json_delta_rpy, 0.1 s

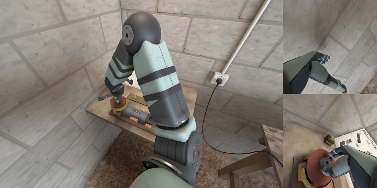R 474 -384 120, 0 0 -100, 73 -69 0, 26, tips 13 20 104, 19 59 105, 4 59 106, -9 36 47. L 519 132 254, 5 4 -100, -100 -2 -5, 81, tips 13 11 103, 18 -89 104, 3 -90 105, -10 -90 102. Base. Head -58 45. Camera 99 -71 630, 38 -60 -70, -84 -54 0

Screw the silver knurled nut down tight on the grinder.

{"right": {"position": {"x": 0.4, "y": 0.1, "z": 0.1}, "rotation": {"roll": 0.0, "pitch": -0.1, "yaw": -12.1}, "grip": 0.14}, "left": {"position": {"x": -0.1, "y": 0.5, "z": 0.0}}}
